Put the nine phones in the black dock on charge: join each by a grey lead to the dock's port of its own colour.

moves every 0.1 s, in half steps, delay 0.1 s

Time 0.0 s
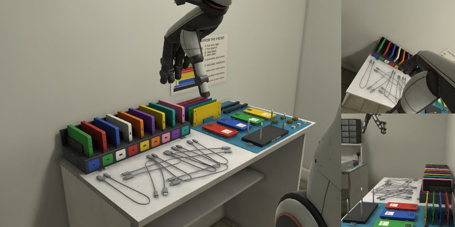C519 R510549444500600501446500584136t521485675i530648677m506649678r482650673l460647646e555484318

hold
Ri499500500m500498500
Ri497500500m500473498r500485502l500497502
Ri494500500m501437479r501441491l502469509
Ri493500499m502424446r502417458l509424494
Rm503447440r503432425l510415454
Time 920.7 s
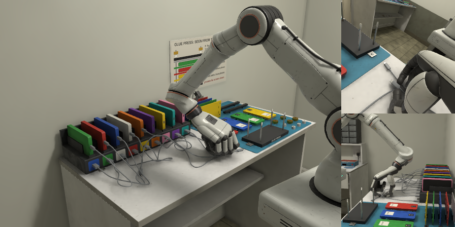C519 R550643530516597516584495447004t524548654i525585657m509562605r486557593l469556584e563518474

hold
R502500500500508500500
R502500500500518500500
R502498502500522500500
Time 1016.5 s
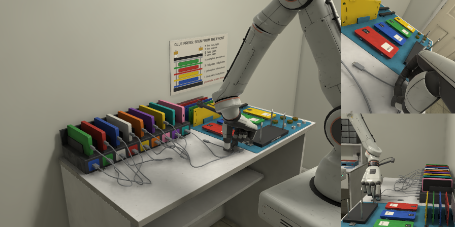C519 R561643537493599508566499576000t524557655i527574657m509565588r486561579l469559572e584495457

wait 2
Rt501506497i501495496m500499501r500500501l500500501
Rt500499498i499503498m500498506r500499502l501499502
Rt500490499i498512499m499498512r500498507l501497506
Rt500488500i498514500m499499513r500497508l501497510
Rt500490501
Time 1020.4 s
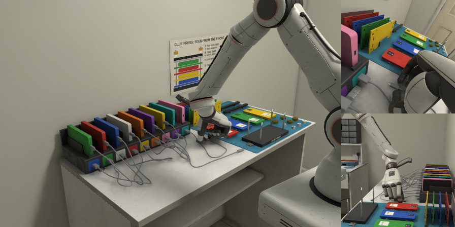C519 R539643561485596522571495571009t524545654i525589657m509562605r486557594l470556585e572506468

R502510498
Rt500499501
hold
Rt500498502
hold
R504506502500502498500t500503502i501495500
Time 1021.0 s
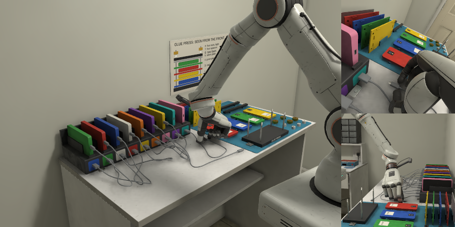C519 R539643561484596522571496571008t525546653i525589657m509562605r486557594l470556585e572506468

R504506506502506496500
Rt500503501i500495500
Rt500502501i500495500
R504506502500502500500t500502501i500495500
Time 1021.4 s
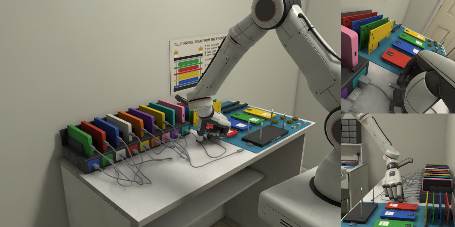C519 R539643562486596523572494569003t524548654i525584657m509562605r486557594l470556585e572507469

Rt500502501i501495500
Rt500503501i501494500
Rt500503501i500499500
Rt500501500i500498499r500500499
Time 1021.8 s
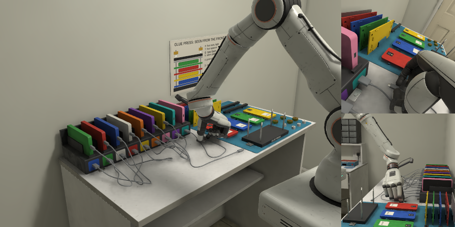C519 R539643562486596522573495568000t524550654i526579658m509562605r486557594l470556585e572507469

R504506498t501504499i501495497m500500497r500501497l500500497
Rt501506498i501492496m500500495r500500496l501500496
Rr500500496
Rm500500495r500500496l501501496
R504498498500494498500t501507497i502492496m500500496r499500496
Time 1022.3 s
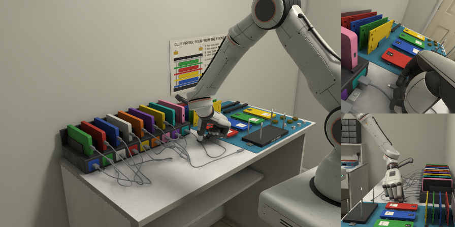C519 R539643562486596523573495568000t525550654i526578657m509562601r486557590l470556581e572507469

R506488494500486498500t501508497m500500496r499500496l501501497
R511480489500482500500m500500496r500501496l500501497
R513474483500482500500m500500496r500501496l500501497
R509482485500488500500i501492496m500500496r500501496l500501497
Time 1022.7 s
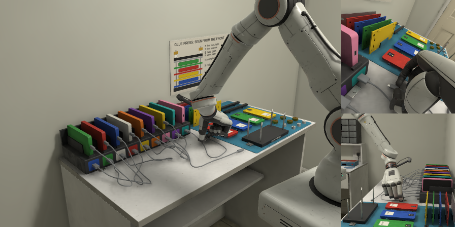C519 R540641561485597521567494574000t525550654i527578657m509562595r486557585l470557577e574504467

R505490492500494500500m500501496r500501497l500501497
hold
Rt500505499i500495498m500501497r499502498l500501498
R502500498t500504499i500496498m500501499l500501499
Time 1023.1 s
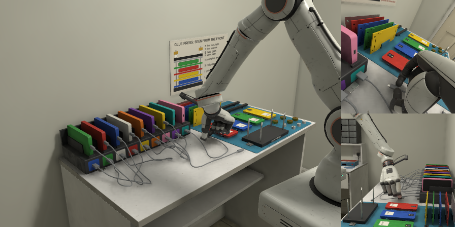C519 R541639559484597520562494578000t525550654i527578657m509563590r486558581l469559573e577502465

R502496496500496500500m500500501r499502500
R500492496498488500500l501499501
R498490494496478500500
R499492490494470500500
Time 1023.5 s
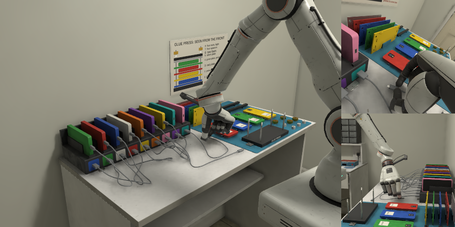C519 R541638558483597519559495581000t524551655i526577657m509563590r485560581l469559573e578501464

R499494484494466498500t501505498i501495498m500500501
R499496482492464497500t501506497i501494497m500501500
R497498484492464497500t501507497i501493497m500501499r500501499l500501499
R495498486494464500500i501493496
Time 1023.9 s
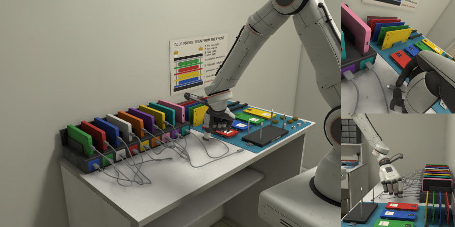C519 R540637555482598510537498593000t524551655i526577657m509563591r485560581l469558573e583498462

R497498484494466502500t501508496i502492496
R499496484492464501500t501509496i502491495r500500499
R501496484494464502500m500500499
R499496484496464502500
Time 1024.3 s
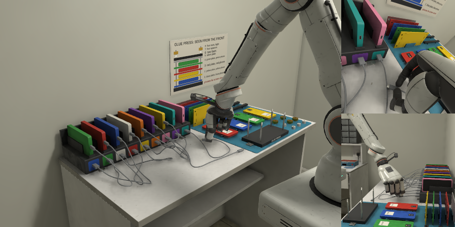C519 R539638551482598500511503599000t524551655i527577657m509564590r486561580l469559572e587496461

R497498482496464502500
R497496484496466502500
R497498482496466502500
R497496482498464504500
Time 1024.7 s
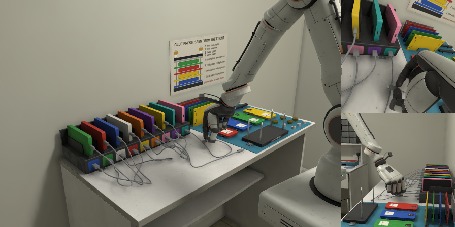C519 R538637547483598492484506599000t524551655i527577657m509564589r486561580l469559572e591495462

R495496482500462504500
R497496482502464506500
R496500480502464506500
R498500480502464504500
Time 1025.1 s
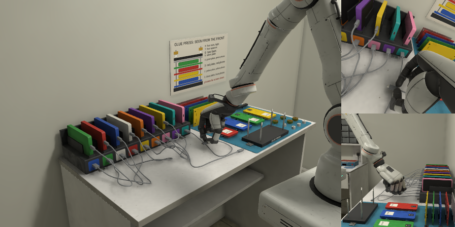C519 R537637543484598487458506590000t524551655i527577657m509564589r486561580l469559572e593495463

R496500480502464504500
R496500480502464506500
R496500480502464506500
R496498480504464506500
